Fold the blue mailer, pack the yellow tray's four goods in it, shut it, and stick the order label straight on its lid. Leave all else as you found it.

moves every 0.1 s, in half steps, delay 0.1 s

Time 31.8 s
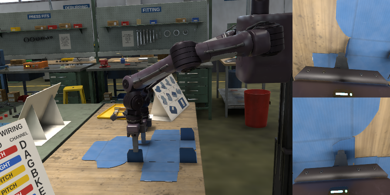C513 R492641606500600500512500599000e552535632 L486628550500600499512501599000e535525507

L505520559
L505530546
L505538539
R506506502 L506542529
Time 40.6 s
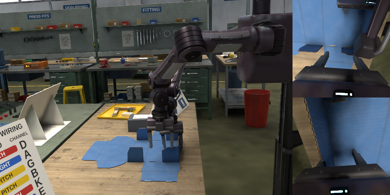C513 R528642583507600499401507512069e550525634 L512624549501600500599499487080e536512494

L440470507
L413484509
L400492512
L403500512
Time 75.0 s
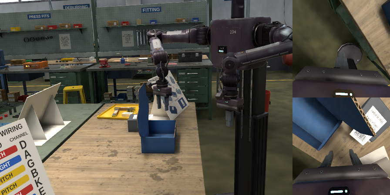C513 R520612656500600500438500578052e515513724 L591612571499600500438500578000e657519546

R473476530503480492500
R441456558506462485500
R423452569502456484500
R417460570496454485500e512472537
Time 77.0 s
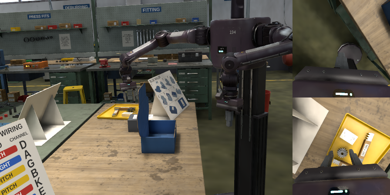C513 R467621751507599488406503467052e530517755 L591612571499600500438500578000e657520546

R501510536498490503500
R500506520498494503500
R501502508500496503500
R504500505
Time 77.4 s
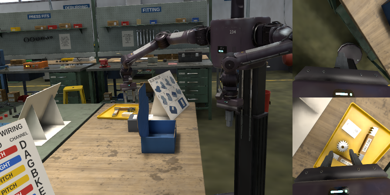C513 R466623756506599487408500461052e529518755 L591612571499600500438500578000e657519546

hold
hold
hold
hold
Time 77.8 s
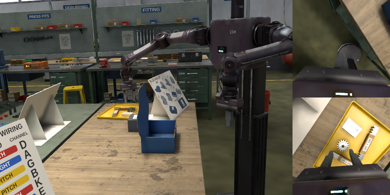C513 R466624757505599487408500461052e529518755 L591612571499600500438500578000e657519546

hold
R505496496
hold
hold
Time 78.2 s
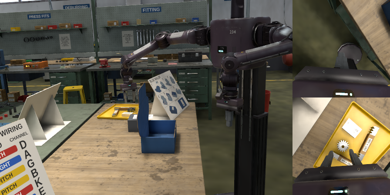C513 R466623756505599487408500461052e530518755 L591612571499600500438500578000e657519546

hold
R502518494
R502540487
R503548490
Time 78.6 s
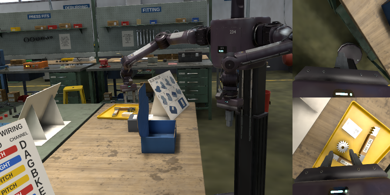C513 R466628755506599487408500461052e528520753 L591612571499600500438500578000e657519546

R504544495
R504534498
R504522498
R504510501
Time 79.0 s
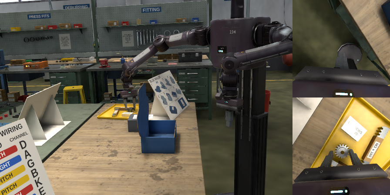C513 R466636754506599487408500461052e527524750 L591612571499600500438500578000e657519546

hold
hold
R503500500500500500460
R503500500500500500460
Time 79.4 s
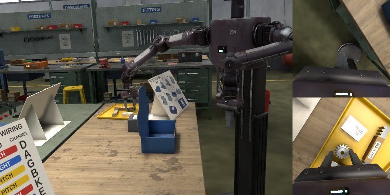C513 R466637754505599487408500461052e527524750 L591612571499600500438500578000e657519546

R503498500500500500460
hold
R504500498500500500461
hold
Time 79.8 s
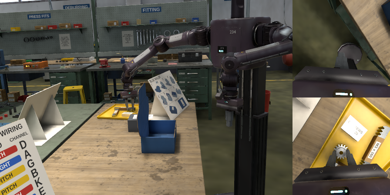C513 R466637754505599487408500461031e527524750 L591612571499600500438500578000e657519546

hold
hold
R504460495
R505422484501502498500
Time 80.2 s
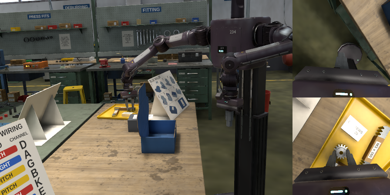C513 R466634754505599488408500461031e527523751 L591612571500600500438500578000e657520546

R505410456500508497500
R510416427501514496500
R511426406502516494500
R511434393502518494500
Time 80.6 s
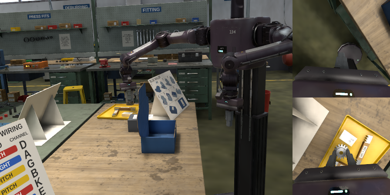C513 R467616740507599488405503470031e530516756 L592612571499600500438500578000e657519546

R512438388502520494500
R516442389502520494500e482482477
R525444391501522496500
R532446391500524497500
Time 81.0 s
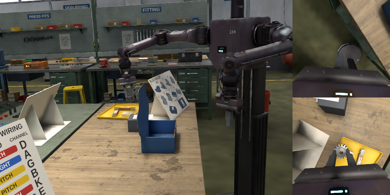C513 R470604715509599489401507486031e528513753 L591612571500600500438500578000e657519546

R544452395500524500500
R554456398499522502500
R570462405498520503500
R581466413496518505500
